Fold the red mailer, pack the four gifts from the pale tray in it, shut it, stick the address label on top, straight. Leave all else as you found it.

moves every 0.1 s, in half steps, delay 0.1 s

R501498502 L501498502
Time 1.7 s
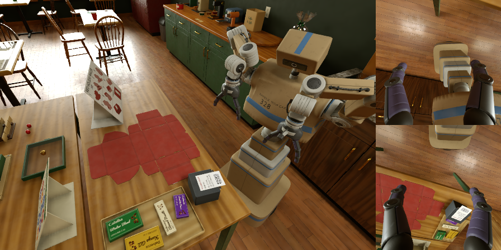C541 R550643445500600500568500427126t500426646i500574647e562574502 L603656393500600500432500573126t500575646i500426647e659579390

R502494503 L502494503
R502482503e495494492 L502482503e495492496
R502468503e490482488 L502466503e493480493
R502454503e491470486 L501454502e491468494
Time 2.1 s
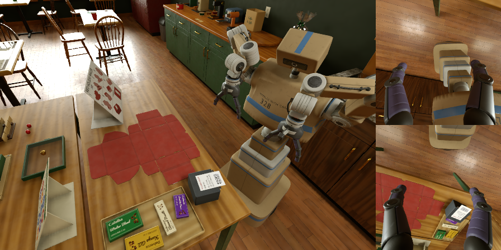C541 R550640445500600500568500427126t500426646i500574647e562572501 L603653393500600500432500573126t500575646i500426647e659577389

R501444502e500464486 L501444502e493462500
R502442503e506462484 L501442502e494458502
R504448502e505464485 L502448503e494460502
R501450502e504462488 L501448502e494460502
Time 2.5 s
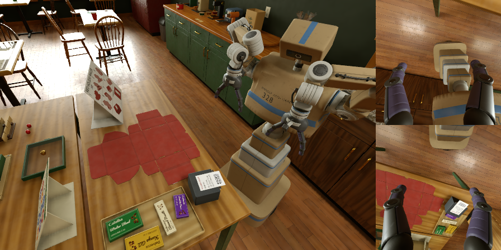C541 R550628445500600500568500427126t500426646i500574647e562564499 L603641393500600500432500573126t500575646i500426647e659568389

R501454502e502462492 L501452502e493462500
R502454503e503460493 L501454502e492462498
R502454503e504458495 L502454503e493462497
R501456502e504460495 L502454503e493464497
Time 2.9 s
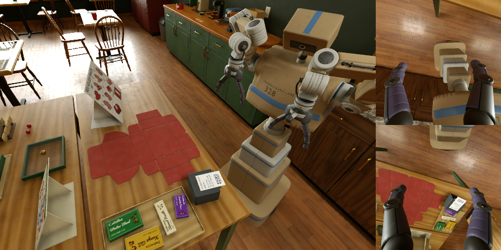C541 R550619445500600500568500427126t500426646i500574647e562555499 L603632393500600500432500573126t500575646i500426647e658560389

R501456502e501460494 L501456502e492466498
R501458502e498460497 L499458503e491466494
R500470504e490466499 L501470502e491474489
R500484504e492482498 L501482502e493486493
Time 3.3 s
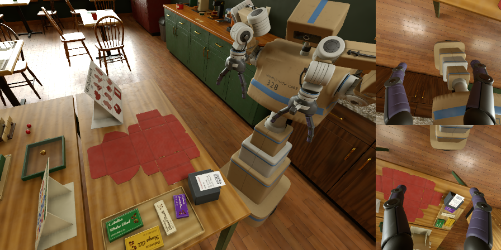C541 R550611445500600500568500427126t500426646i500574647e562546499 L603624393500600500432500573126t500575646i500426647e657553387

hold
hold
hold
hold
R489528509497476499500t500502500i500498500e471506518 L501520494503476501500t500498500i500502500e500506493
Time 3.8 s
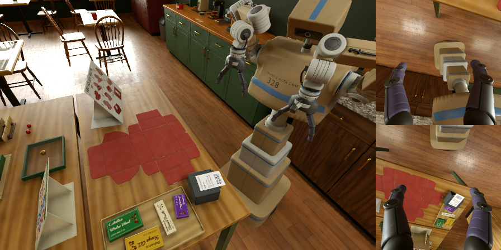C541 R550611445500600500568500427126t500426646i500574647e561546499 L603624393500600500432500573126t500575646i500426647e657552387

R477558517496450500500t500512500i500488500e439516534 L502544485504450500500t500488500i500512500e505510485
R472574520493438500500e428526536 L499556479504438500500t500488500i500512500e505512482
R470574519493438500500t500510499i500489499 L499556479506438501500t500490500i500511500e505514482
R472572520493438500500t500507499i500490499 L502554480506438501500t500493500i500511500e504526473
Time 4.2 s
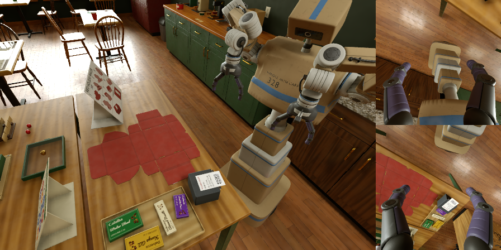C541 R545623447500600497588498453109t500437646i500562647e549550506 L603633389500600503412499547109t500563646i500438647e658554384

R472572520493438500500t500506500i500489500 L505556478506438501500t500494500i500511500e502538466
R473572517493438500500t500505500i500488500 L502556477506438501500t500495500i500511500
R471572518491438501500t500506500i500487500 L500556478506438501500t500494500i500511500
R471572518492440503500t500507500i500488500 L500554478506438501500t500493500i500511500
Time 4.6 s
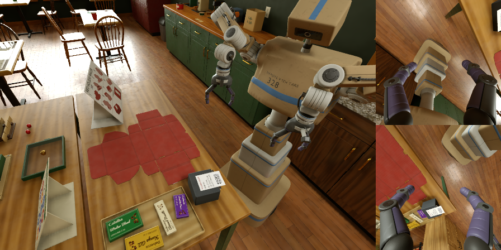C541 R539639450503600493600497497088t500444646i500549647e539556511 L603645384498600507400497504089t500556646i500450647e659563376

R471572518494440502500t500508500i500488500 L502554480506438501500t500492500i500511500
R473570517493438500500t500508500i500488500e462548508 L503554479506440501500t500492500i500512500
R471574518493436500500t500508500i500488500e456560509 L503556479506438501500t500492500i500512500
R470574519494438502500t500508500i500488500e458566508 L502554480506438501500t500492500i500512500
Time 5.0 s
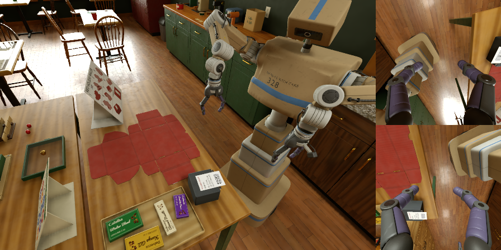C541 R533654453507599490592498540064t500454646i500535647e531566513 L603657380494599509408498460066t500546646i500464647e660572370

R472570520494442502500t500509500i500488500 L502552480506442501500t500493500i500513500
R484542512496462500500t500512500i500488500 L501532487503462501500t500489500i500513500
Rt500512500i500489500 L502510496t500488500i500512500
Rt500512500i500495500 L504498502500498500500t500487499i500506499
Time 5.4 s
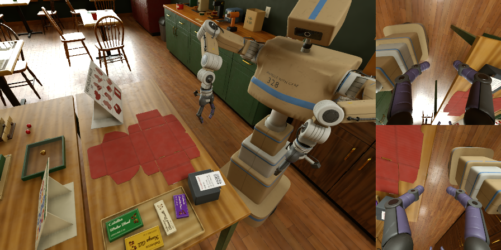C541 R528666456510599490573499568038t500467646i500521647e527573514 L602666376490599510427500432039t500534647i500478647e661579367

Rt500512500i500496500 Lt500487499i500505499
R501498502t500512500 Lt500487500
Rt500503499i500492498 Lt500494498i500512496
Rt500511495i500479491 Lt500497500i500501500
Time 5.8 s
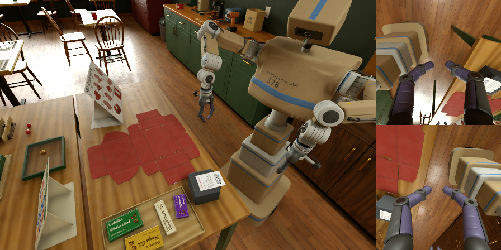C541 R528666456510599490573500568017t500482646i500516647e527573514 L603666376490599510427500432017t500518646i500485646e661579367

Rt500504499i500494498 L502494503t500493498i500509497
R504494502t500511497i500490495 Lt500484494i500518491
Rt500496502i500509504 Lt500499500i500501500
Rt500496502i500511504 Lt500505503i500490504
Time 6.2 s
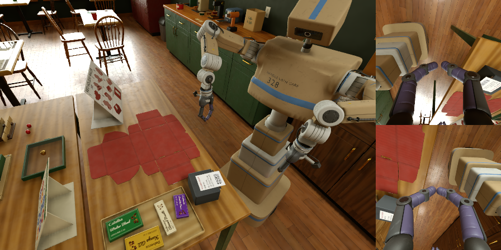C541 R529666456510599490573500568000t500489643i500503642e527573514 L603666376491599510426500432000t500509643i500497642e661578367

Lt500506503
hold
Rt500500501 B501499499
B505495497
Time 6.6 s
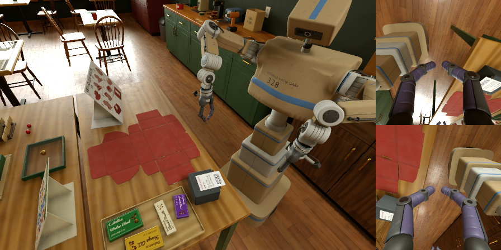C541 R529666456510599490574500568013t500484645i500514646e527573514 L602666376491599510426500432013t500515646i500486646e661578367

B511489494
B517483490
B522478487
B527472483
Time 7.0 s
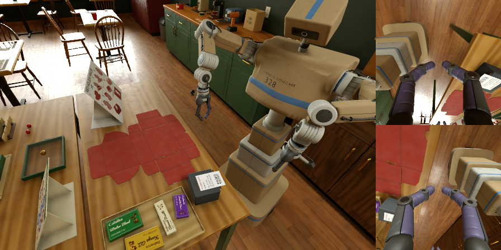C541 R521666459509599490575500566013t500484646i500514646e519573518 L593666377491599511425500434013t500516646i500486646e649578367

B531467481
B535464479
B539460476
B541458474
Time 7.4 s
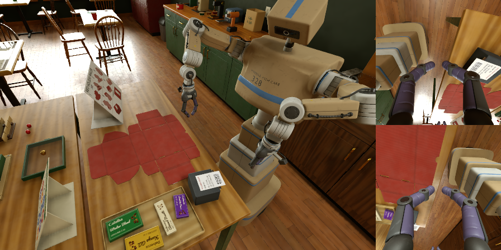C541 R500666467509599489579500562013t500484646i500514646e500573527 L568666382491599511421500438013t500516646i500486646e621578368

B542456474
B544454473
B543455473
B543455473
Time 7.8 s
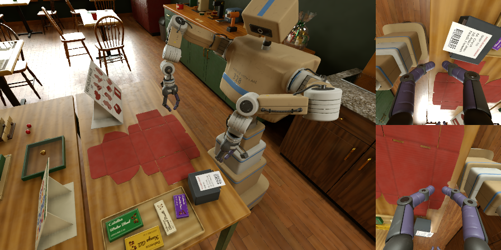C541 R474666480508599489583500556013t500484646i500514646e478573540 L534666390492599512417500444013t500516646i500486646e587578372

B542457475
B540459476
B536462478
B532466480
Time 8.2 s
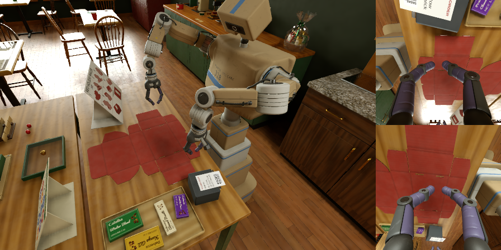C541 R449666494507599488587500550013t500484646i500514646e459573553 L503666400493599512413500451013t500516646i500486646e555578378

B528471483
B524476485
B518482489
B512488493
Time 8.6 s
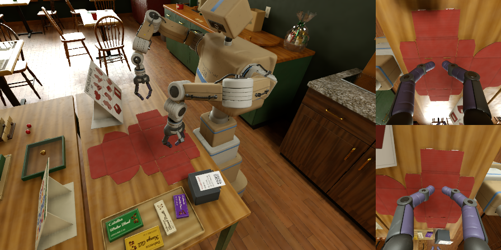C541 R434666505507599487589500545013t500484646i500514646e448573562 L483666408494599512411500455013t500516646i500486646e536578383

B506494496
hold
hold
hold
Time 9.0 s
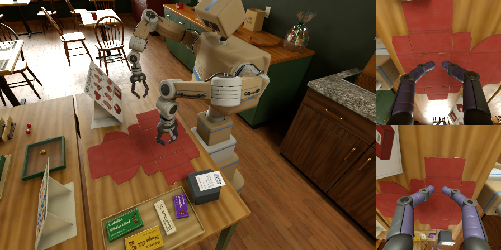C541 R431666507506599488590500544013t500484646i500514646e446573563 L479666409494599512410500456013t500516646i500486646e533578384

hold
hold
hold
R500500496 L500500496
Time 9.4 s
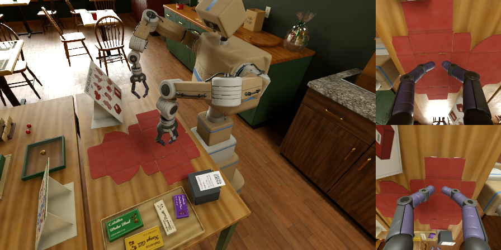C541 R431666507506599488590500544013t500484646i500514646e446573563 L479666409494599512410500456013t500516646i500486646e533578384

R476512466 L477514467
R451528434e491546415 L452530436
R439542418 L440542417
R442552421 L444550419
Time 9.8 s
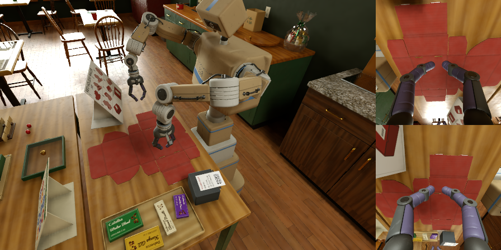C541 R424670498507599488590499545013t500484646i500514646e445580549 L473670400494599513410501456013t500516646i500486646e527583387

R459570443 L459570443
R477590465e506590432 L477588467
R491588486e505582459 L491586486
R499572498e504568476 L499572498
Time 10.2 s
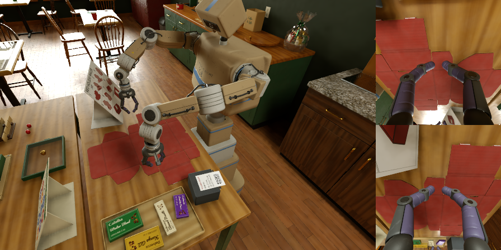C541 R416686487508599488589499545013t500484646i500514646e447596534 L465686389495599513410501456013t500516646i500485646e520595391

R502540503 L504542502
R503514505
hold
R504498502
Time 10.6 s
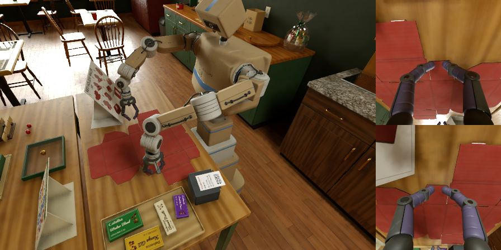C541 R416694487507599488590500545013t500484646i500514646e446600534 L465694389494599513410500456013t500516646i500485646e520599392

hold
R504502502 L501500502500498500500
R501518502498498501500 L499518503
R500534500 L499534506
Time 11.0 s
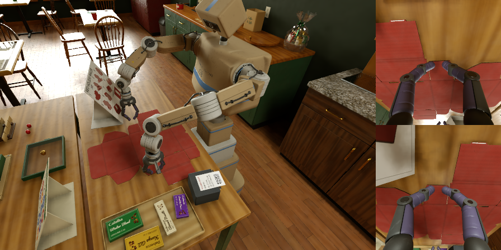C541 R416694486506599488590500545013t500484646i500514646e447602533 L464694389494599513411500455013t500516646i500485646e519601392

R502534499 L499534506
R504526500 L500524504
R504514502501500502500 L502514503
R504508502e512524485 L504508502
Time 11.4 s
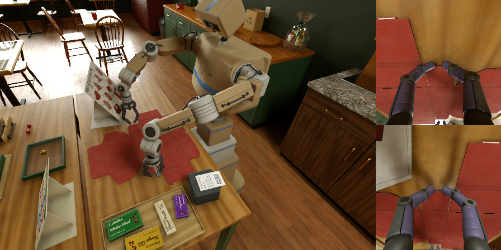C541 R415701486506599487589500545013t500485646i500514646e448606531 L464701390494599513411500455013t500516646i500485646e517605394

R505506504 L505506504
hold
hold
R512504500t500498501i500501501 L504502510i500499501
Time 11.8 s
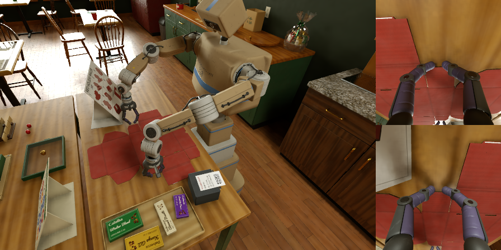C541 R415701486505599487589501545013t500485646i500515646e448608530 L464701390493599512411500455013t500515646i500485646e517605395

R515502498 L504500517
R509502504 L501500523t500501501
R502502515 L497500525i500498501
R490502533 L488500536
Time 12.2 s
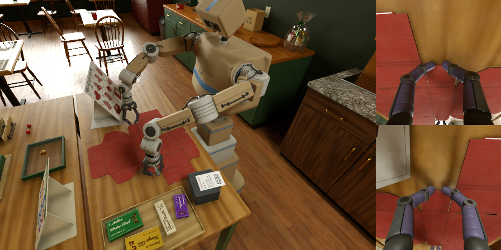C541 R416701486505599488589501545013t500485646i500514646e448607532 L463701392494599512411500455012t500515646i500486646e517605395

R483502544i500502501 L480500546
R482502542 L480500546i500498501
R488502534 L485500536t500502501
R496502519t500498501 L493500523i500498501
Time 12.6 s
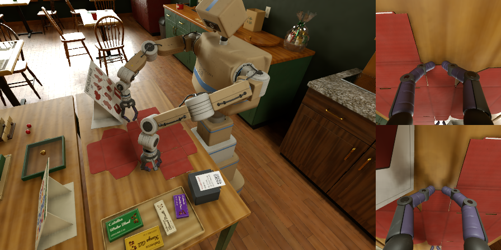C541 R412701493506599487589501545013t500485646i500514646e446607536 L459701399494599512411500455013t500515646i500486647e513606400

Ri500503502
Lt500502501i500497501
Rt500497501i500503501
hold
R506504498 L502502506
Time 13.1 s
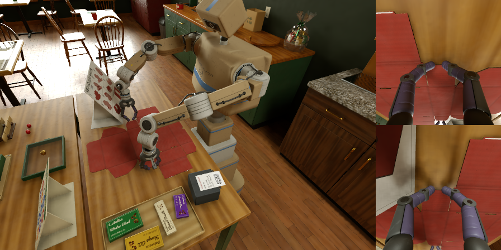C541 R411701494506599488589500545013t500485646i500514647e446607537 L458701400494599512411500455013t500515646i500485647e513606401

R506502494 L498500504
R507498493i500503501 L499496506t500503501
R507490493 L500490507
R509480492i500503501 L499478510
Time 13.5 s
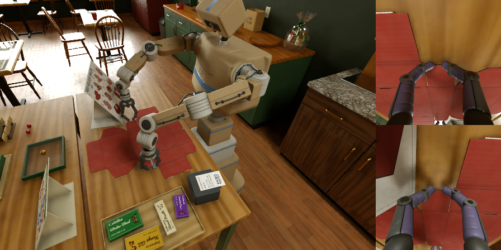C541 R411701493506599488589500545014t500484646i500515647e446607536 L458701400494599512411500455014t500515646i500484647e513606401

R511468491497500499500i500501500 L499466513
R516458488i500499500 L497458518i500499500
R519452481 L494454525
R522452472496498498500i500499500 L491452534504502502500i500499500
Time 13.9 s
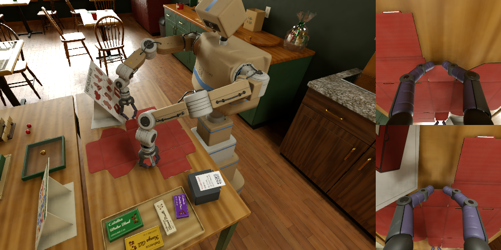C541 R412695492505599488590501544017t500483647i500516647e445601537 L457695400494599511411500454015t500516646i500484647e513601401

R524454463495498496500t500501500i500499500 L486454542t500502500
R529460456492498495500i500498500 L482462547508502502500
R531470452491498494500 L480470551509502504500i500499501
R533482451491498494500 L479480553512500504500t500501500i500501500
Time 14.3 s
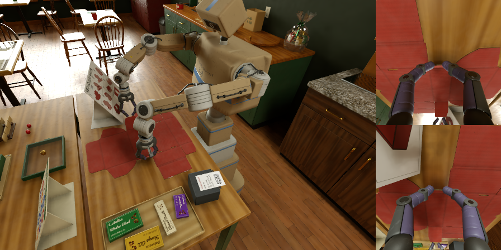C541 R415685486506599485590501544017t500482647i500516647e446596535 L454685407492599514411499454015t500516646i500484646e512596403

R533492448490498495500t500502499i500498500 L479490556512500504500t500495499i500507498
R536502444488498493500 L475500558510502505500t500490497i500513495
R534514445490498492500t500503499i500498500 L477510557510502505500t500486494i500520491
R532524449491500494500 L480520558511500502500t500502501i500495502
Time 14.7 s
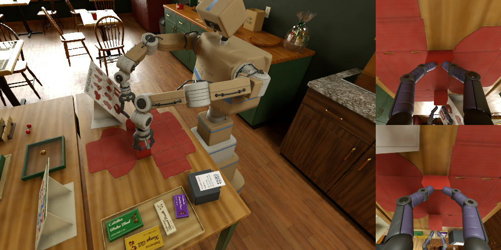C541 R420682475510597478589501545015t500484646i500515646e448597531 L448683418488597521411499455001t500511644i500493643e510597407

R532532454492500495500t500504499i500494498 L479522553510500505500
R529530456491500496500t500499501i500501500 L482530550509500506500
R528538458491500496500 L486540545508500505500t500504502
R523546469492500498500 L488546536507500503500
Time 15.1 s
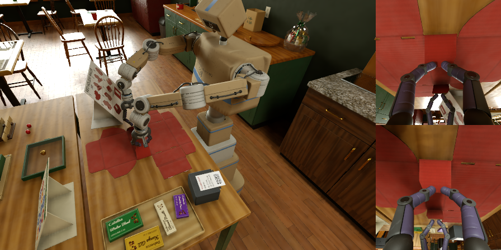C541 R426689465514595473589500545010t500486645i500512646e452605525 L443689428486595528411500455012t500515645i500486646e507604412

R515546479494500499500t500498501 L491546527505500504500t500502501
R510540486 L496540519
R511532491 L499532513
R508516497t500499500 L502516506
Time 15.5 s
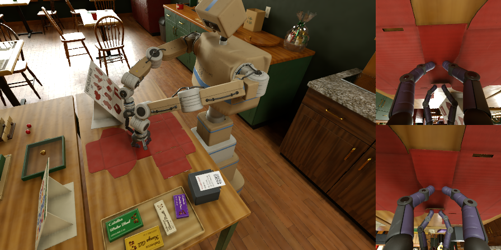C541 R428698460515594470589500545013t500486646i500515646e456612520 L441698433484594530411500455013t500515646i500485646e506611419

R510508501 L506506506
R504470507i500500501 L509468499
R502424518502500499500t500498501 L517424489499500498500
R501394539504500502500 L534394476495500496500t500501501i500500501
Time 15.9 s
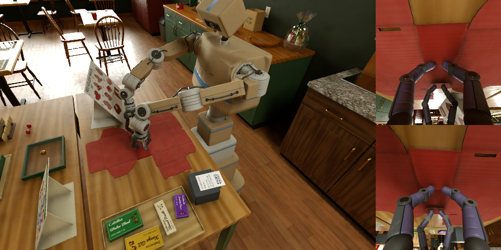C541 R427695460515594470589501545015t500484646i500515646e453607523 L441695432484594530411499455015t500517646i500485646e507606414

R512398564508500505500 L557398471492500495500t500499500
R521426589512500504500t500501500 L582426465488500493500
R525454607515500505500 L601454457487502491500
R528472615515498505500 L609472455486502490500
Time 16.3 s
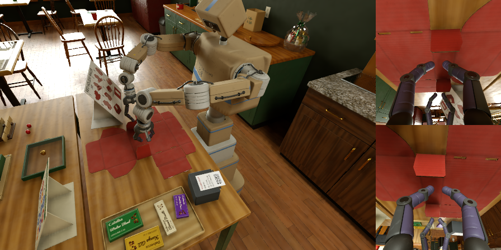C541 R429678473511596475590501544015t500484646i500515647e444593541 L453678426487596523411499454014t500516647i500485647e516593397

R532478617516498506500e484468586 L611478455486500490500
R541486614515500505500e491472579 L615484465487500491500
R554492608514500503500e494482577 L619492479490500492500
R568502596 L619502498494502494500
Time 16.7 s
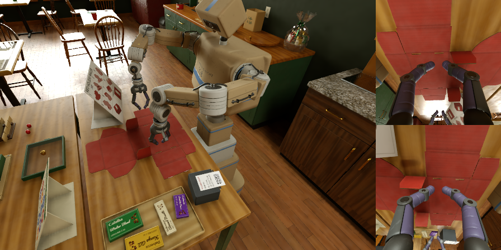C541 R436675496506599484590501545014t500484646i500515647e441588560 L475675418491599515411499454014t500516647i500485647e529589383

R581512583 L616512514
R590518578503500501500 L616518526499500498500
R589524573 L613524528499500498500
R577546562 L597544526
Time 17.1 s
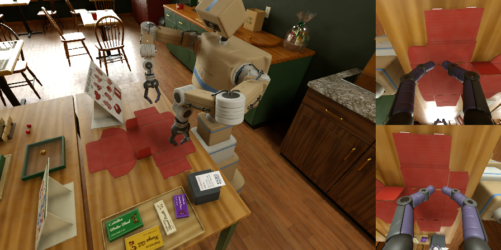C541 R453678513505599487589502545014t500484646i500515647e441591573 L498678421492599512411499455014t500516646i500485647e540592375

R558566546 L571566519
R531574526 L538574511
R511566510e498546494 L515566505
R504540502e498524494 L506540501
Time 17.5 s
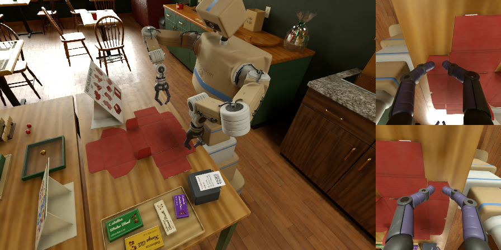C541 R462692521505599487589501545014t500484646i500515647e441601575 L511691424493599512411500455014t500516646i500485647e541602374

L504514500
R503498501
hold
R500500500 L501500502
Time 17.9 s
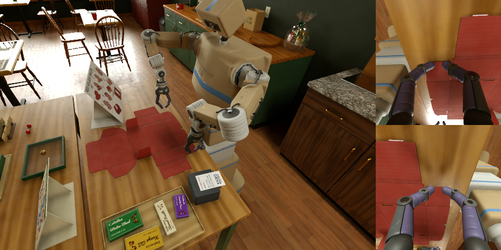C541 R462695521505599487589501545014t500484646i500515647e441602575 L511695424493599512411500455014t500516646i500485647e541604374

R499512498 L497512499
R497526495501500497500 L494526499
R500530496 L496530500
R502526496 L499524503
